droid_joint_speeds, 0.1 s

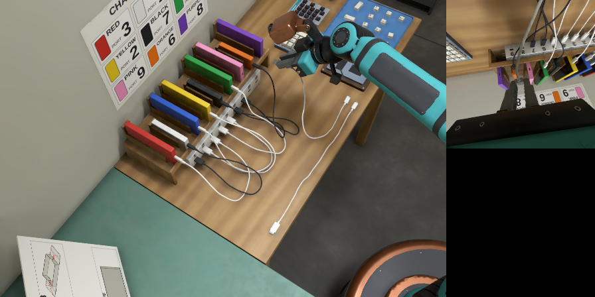R joints 32 -1 106 44 41 -61, 724 -290 185, 75 7 -66, -8 100 1, 15. Camera 380 472 1199, 30 -39 -87, -86 -51 -6

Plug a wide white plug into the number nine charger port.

[-0.02, 0.20, 0.05, -0.07, -0.43, 0.17, 1.00]
